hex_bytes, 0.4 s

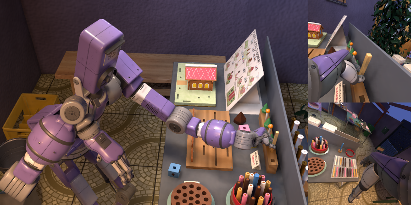R -147 887 709, 0 100 0, 82 0 -57, 96, tips 15 -12 123, 21 106 124, 4 106 125, -13 107 122. L 483 1257 1118, 71 71 -7, -11 0 -99, 2, tips 15 -33 125, 16 -57 126, 7 -43 74, -10 -40 66. Base. Camera 2171, -2 66 75, 100 3 0

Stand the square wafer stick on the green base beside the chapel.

8008008008008008000008008008008008008008008008008008008008667FE79E800800800FFF7FF7BA7EB80A8347E38008007D88007FF7CA800800800
